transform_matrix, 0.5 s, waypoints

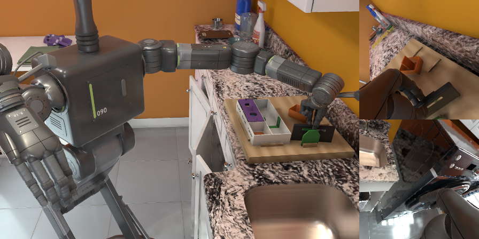R 351 -362 1264, 0 0 -100, 100 0 0, 96, tips 15 -12 123, 21 106 124, 4 106 125, -13 107 122, -28 104 102. L 509 531 1010, 0 0 -100, 53 -85 0, 6, tips 15 -35 125, 20 -56 126, 3 -56 125, -10 -40 66, -21 -39 59. Base. Camera 819 -566 1663, -55 65 -52, 76 65 0
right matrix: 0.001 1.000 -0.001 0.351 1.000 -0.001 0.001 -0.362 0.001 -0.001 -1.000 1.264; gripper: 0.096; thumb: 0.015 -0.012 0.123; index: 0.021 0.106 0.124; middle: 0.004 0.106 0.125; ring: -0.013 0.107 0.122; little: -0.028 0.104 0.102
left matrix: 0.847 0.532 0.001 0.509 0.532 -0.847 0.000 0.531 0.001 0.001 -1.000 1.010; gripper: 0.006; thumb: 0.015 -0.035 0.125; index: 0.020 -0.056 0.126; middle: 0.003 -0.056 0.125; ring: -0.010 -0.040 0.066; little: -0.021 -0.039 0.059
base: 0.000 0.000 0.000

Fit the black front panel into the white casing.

right matrix: 0.001 1.000 0.000 0.351 1.000 -0.001 0.001 -0.362 0.001 0.000 -1.000 1.264
left matrix: 0.861 0.509 -0.001 0.508 0.509 -0.861 0.000 0.530 -0.001 0.000 -1.000 1.032; gripper: 0.000; thumb: 0.015 -0.050 0.119; index: 0.020 -0.052 0.124; middle: 0.004 -0.053 0.122; little: -0.021 -0.039 0.060
